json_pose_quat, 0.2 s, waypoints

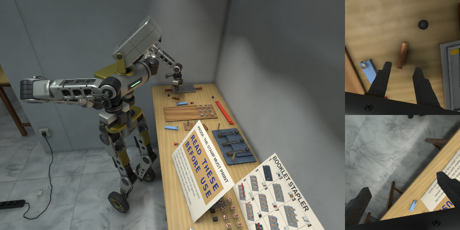R 316 -340 422, 0 0 -100, 0 100 0, 110. L 67 528 78, 0 0 -100, -26 96 0, 37. Base. Camera 810 -747 1009, -40 67 -63, 84 54 4
{"right": {"position": [0.316, -0.340, 0.422], "rotation": [0.000, 0.000, 1.000, 0.000], "gripper": 0.110}, "left": {"position": [0.067, 0.528, 0.078], "rotation": [0.001, -0.132, 0.991, 0.002], "gripper": 0.037}, "base": [0.000, 0.000, 0.000]}

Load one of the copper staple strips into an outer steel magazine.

{"right": {"position": [0.317, -0.340, 0.421]}, "left": {"position": [0.066, 0.525, 0.071], "rotation": [0.001, -0.133, 0.991, 0.001], "gripper": 0.036}}
